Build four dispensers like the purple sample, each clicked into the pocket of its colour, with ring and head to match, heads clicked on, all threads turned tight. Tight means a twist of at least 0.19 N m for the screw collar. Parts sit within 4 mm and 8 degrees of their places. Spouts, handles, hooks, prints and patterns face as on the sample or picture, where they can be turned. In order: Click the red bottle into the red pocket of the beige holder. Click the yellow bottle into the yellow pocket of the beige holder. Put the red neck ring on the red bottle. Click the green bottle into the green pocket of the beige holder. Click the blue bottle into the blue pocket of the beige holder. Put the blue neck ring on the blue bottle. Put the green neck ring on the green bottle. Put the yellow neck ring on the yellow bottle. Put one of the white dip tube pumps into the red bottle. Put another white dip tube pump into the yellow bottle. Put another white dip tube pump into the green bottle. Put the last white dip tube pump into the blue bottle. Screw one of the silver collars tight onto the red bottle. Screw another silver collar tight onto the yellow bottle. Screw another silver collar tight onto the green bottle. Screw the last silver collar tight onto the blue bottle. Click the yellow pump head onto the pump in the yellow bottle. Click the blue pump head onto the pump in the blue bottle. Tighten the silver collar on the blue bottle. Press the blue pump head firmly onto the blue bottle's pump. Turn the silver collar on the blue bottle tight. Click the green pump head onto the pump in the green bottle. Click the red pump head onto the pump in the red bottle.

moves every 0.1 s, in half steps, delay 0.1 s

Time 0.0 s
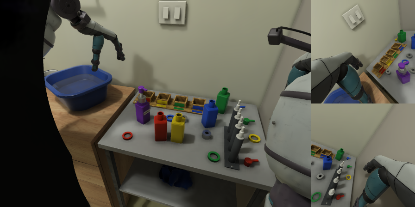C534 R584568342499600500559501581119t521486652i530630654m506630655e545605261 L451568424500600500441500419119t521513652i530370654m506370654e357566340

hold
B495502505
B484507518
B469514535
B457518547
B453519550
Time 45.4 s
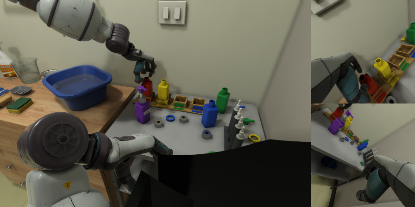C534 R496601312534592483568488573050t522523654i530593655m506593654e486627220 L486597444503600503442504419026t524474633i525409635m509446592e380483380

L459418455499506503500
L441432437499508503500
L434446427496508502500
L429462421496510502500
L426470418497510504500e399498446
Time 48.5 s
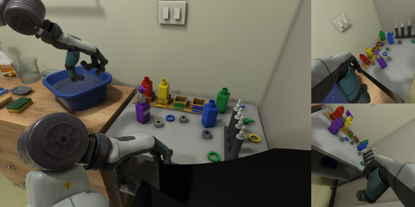C534 R496601312534592483568488573050t522523654i530593655m506593654e486626220 L438572396499600501430500429026t524474633i525409635m509446593e316488338

L484500503502496499500e491500486
L484498503e491500486
L484496503501496502500e493500490
L483496506501496502500e493500490
L483500506e490502487
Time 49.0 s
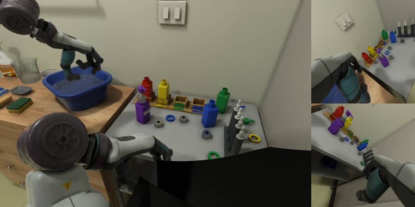C534 R496601312534592483568488573050t522523654i530593655m506593654e486627220 L435572397499600501432501427026t524474633i525409635m509446593e314488335

L482500504500496500500e489502485
L482498504500496500500e492506488
L484498503500496500500e490506487
L484500503500496500500e490506487
L483500501500496500500e489510485
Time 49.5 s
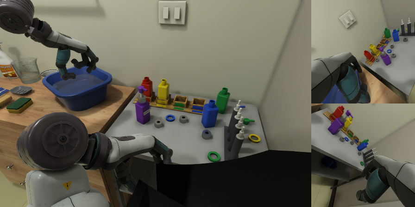C534 R496601312534592483568488573050t522523654i530593655m506593654e486626220 L430571398499600502434501425026t524474633i525409635m509446593e311489331

L483500501500496500500e489510485
L485502501500496500500e492506488
L486502502500496500500e490508487
L487500502e493512490
L489500501499498498500e490514487
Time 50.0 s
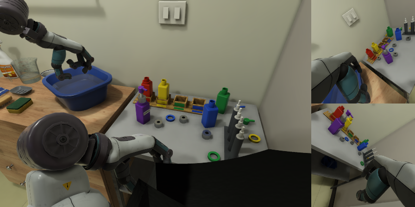C534 R496601312534592483568488573050t522523654i530593655m506593654e486627220 L426572398500600502437501422026t524474633i525409635m509446593e308492328

L489502501499496498500e493514490
L491504500499496498500e494516492
L493504499e495518494
L495502498499498498500e494520492
L496504497e495520494
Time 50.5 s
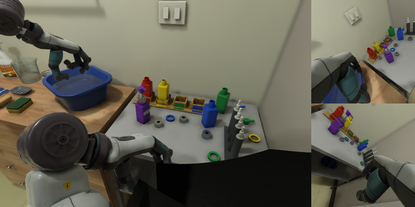C534 R496601312534592483568488573050t522523654i530593655m506593654e486627220 L424572399501600501439501421026t524474633i525409635m509446593e306497325

L499504498499498498500e496522495
L500502500499500498500e496520497
L502506499e494520496
L504504498499500498500e500518500
L506508495e498522501
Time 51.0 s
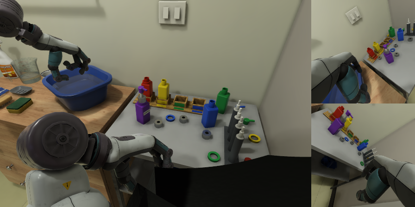C534 R496601312534592483568488573050t522523654i530593655m506593654e486627220 L423573398503600500440502420026t524474633i525409635m509446593e305502324

L507502497499500498500e498520501
L508500498499500498500e502516504
L509510496497502499500e502518508
L510502498499502498500e503512507
L513502498499502498500e505514506
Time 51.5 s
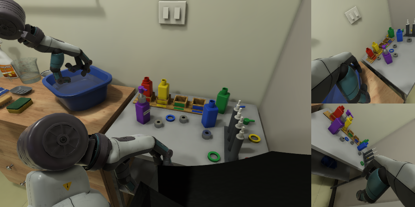C534 R496601312534592483568488573050t522523654i530593655m506593654e486627220 L425574397504600499440502420026t524474633i525409635m509446593e305505325

L514504496499502498500e505516506
L514502498499502498500
L514502498499502498500
L514500498500504500500
L516502497500504500500e506512513
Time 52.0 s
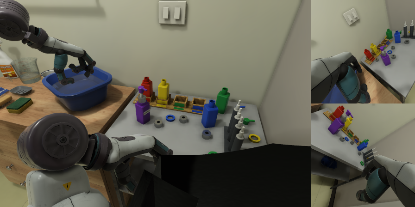C534 R496601312534592483568488573050t522523654i530593655m506593654e486627221 L429575396506600498438502421026t524474633i525409635m509446593e306509327

L516502497500504500500e507508514
L515498499e506504513
L516504497500504500500e508506516
L516498497500504500500e507502514
L516498497500504500500
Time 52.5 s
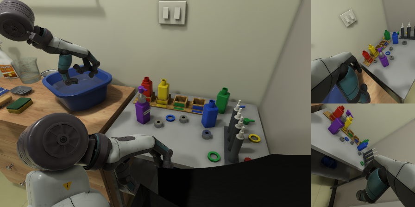C534 R496601312534592483568488573050t522523654i530593655m506593654e486626220 L433575396506600498436502423026t524474633i525409635m509446593e308511330

L516496497501504502500
L514498498501504502500
L513498498501504502500
L513498498e506496513
L513498498500504500500e508492512
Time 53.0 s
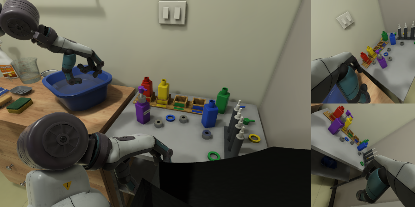C534 R496601312534592483568488573050t522523654i530593655m506593654e486627220 L437575395504600498433502426026t524474633i525409635m509446593e311513333

L513496498501504502500e509490514
L510498498
L508498498501502502500
L508498498501504502500
L509498500
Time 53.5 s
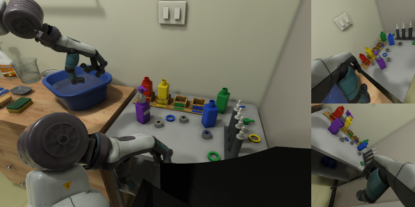C534 R496601312534592483568488573050t522523654i530593655m506593654e486626220 L439574395503600499431501428026t524474633i525409635m509446593e312511335

L507498501501502502500e504492509
L506498499501502502500
L506494499501502502500
L505498497501502502500
L504498500
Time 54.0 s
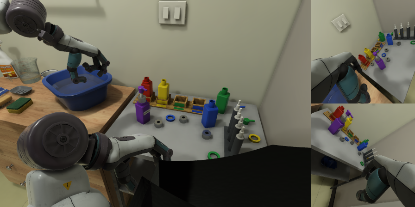C534 R496601312534592483568488573050t522523654i530593655m506593654e486627220 L441574394501600499429500429026t524474633i525409635m509446593e314511338

L503498501501502502500
L503498501
L503498501e502494504
L503498501e502490504
hold
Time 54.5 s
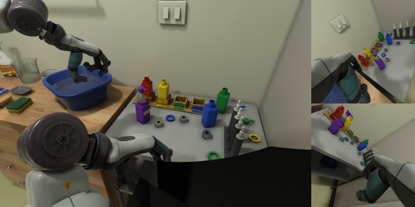C534 R496601312534592483568488573050t522523654i530593655m506593654e486627220 L442573395500600500429500430026t524474633i525409635m509446593e314510339

L502500499500502500500
hold
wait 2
Lt500501502i500499503m500500502
Lt500507511i500490512m499498516
Lt501522519i502475518m498481543
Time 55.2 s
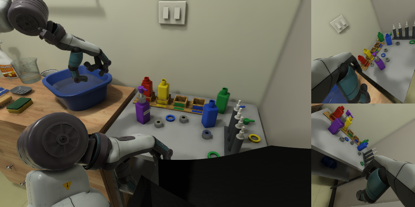C534 R496601312534592483568488573050t522523654i530593655m506593654e486627220 L442573395500600500428500431027t524474634i524408637m509446594e315509339

Lt499532517i503467514m497444557
Lt498532508i506473506m498429544
Lt497520501i504486500m499443519
Lm500472502
Lm500490499
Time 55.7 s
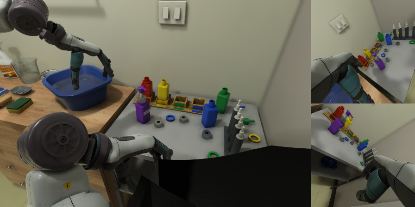C534 R496601312534592483568488573050t522523654i530593655m506593654e486627220 L442573395500600500428500431115t523511653i529371654m505379655e315509339

Lt499499500i500503501m500499499
L507494501t500496501i500507501m500504500
L517486503t500493501i500510501m500509500
L538484506t500490501i500510500m500510500
L565486511t500489500i500510500m500511500
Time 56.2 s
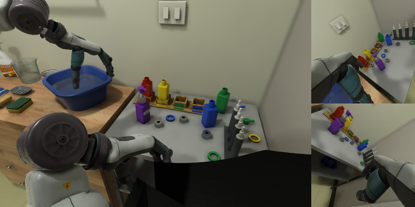C534 R495601312534592483568488573050t522523654i530593655m506593654e486627220 L445571395500600500428500431109t522508653i529379655m506377655e317509342

L590490517t499489500i500510500m500511500
L604494519t500489500i500511500m500511500
L609500519t500489500i500511500m500511500e595498583
L611502518t500489500i500511500m500511500e599496579
L609502519t500489500i500511500m500511500e601498572
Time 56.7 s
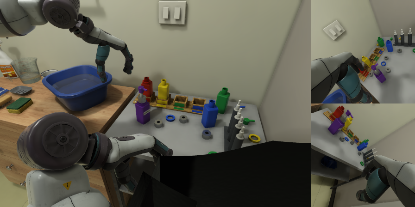C534 R496601312535592483568488573050t522523654i530593655m506593654e487626220 L469570400500600499428499431075t522491653i529396655m506394654e339509363

L608506517t500490500i500511500m500512500e597506565
L608504517t500490500i500511500m500512500e601506558
L608506517t500491500i500507500m500511500e604504552
L609508519t500491500i501505500m500505500e604504546
L609508519t500497500i501501500m500501500
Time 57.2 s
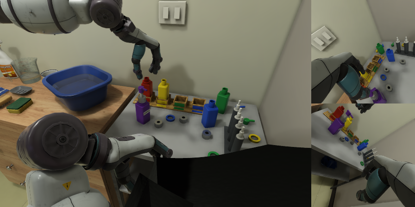C534 R496601312535592483568488573050t522523654i530593655m506593654e486627220 L494571404500600499428499431046t521477653i529411655m506410655e360510376

L608512517t500499500i500505500m500502500
L606512518i500502500
L607512520t500496500i500502500e607506525
L607512520i500502500e607502520
L608512517t500493499i500504499m500502499e606506514
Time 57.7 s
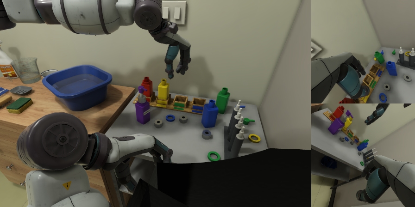C534 R495601312535592483568488573050t522523654i530593655m506593654e486627220 L525574410499600499428499431037t522472653i530415655m506414654e394512385

L606516518t500498500i500499500m500501500e605512508
L606516518i500498500m500500501e606512503
L604522519m500499500e606514499
L604526519t500501500e607516493
L604528519502498499500e607518487
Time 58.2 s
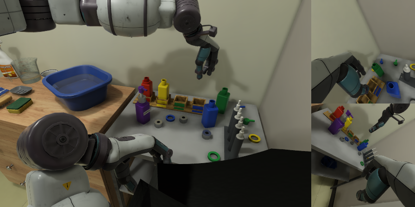C534 R496601312535592483568488573050t522523654i530593655m506593654e486627220 L550578414499600500428499431034t521469653i530415655m506415655e416514386

L594536517e601522483
L582542514e586526481
L557542513e561526484
L530542508e535524490
L510532506
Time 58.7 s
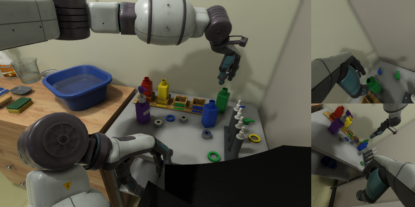C534 R496601312534592483568488573050t522523654i530593655m506593654e486627220 L574588418499600500428499430035t521470653i530414655m506414654e442521382

L502514504
L500506500
hold
hold
hold
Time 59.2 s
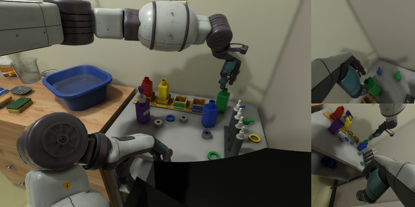C534 R496601312534592483568488573050t522523654i530593655m506593654e486627220 L574591418500600500428500430035t521470653i530414655m506414654e442522381

hold
L500508500498502501500
L500514500
L500520500497500499500
L501520502
L501522502
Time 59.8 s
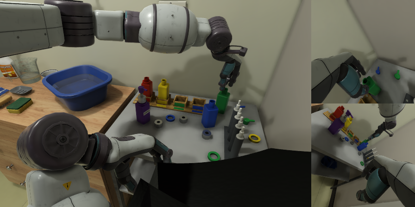C534 R496601312534592483568488573050t522523654i530593655m506593654e486627220 L574594418500600499428499431035t521470653i530414655m506414654e442525381

L500522500
L500520500
L500514500
hold
hold
